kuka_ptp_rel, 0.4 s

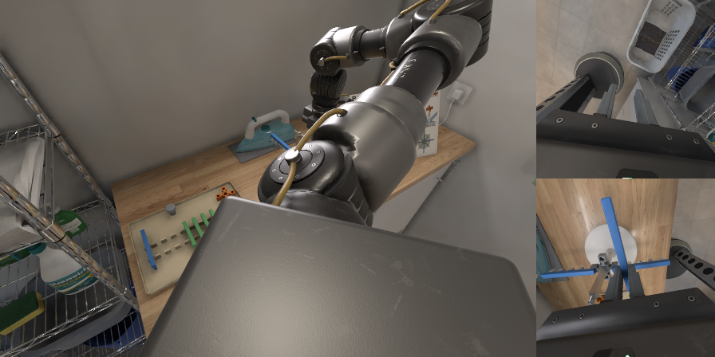R joints 61 123 -86 102 -67 12 17, 94 -717 1135, 0 1 -100, -82 57 1, 11. L joints 88 26 -114 128 -71 -16 69, 371 189 1025, 0 0 -100, 87 -50 0, 32. Torso joints 928. Head -74 46. Camera 71 -78 1625, 19 -67 -72, -96 -28 0

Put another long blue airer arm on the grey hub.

R: PTP_REL {A1 1.04, A2 -7.38, A3 -4.19, A4 -14.79, A5 1.81, A6 2.23, A7 -2.06}
R: GRIP(0.0)
L: PTP_REL {A1 -0.08, A2 0.07, A3 -0.06, A4 0.21, A5 0.00, A6 -0.25, A7 0.12}
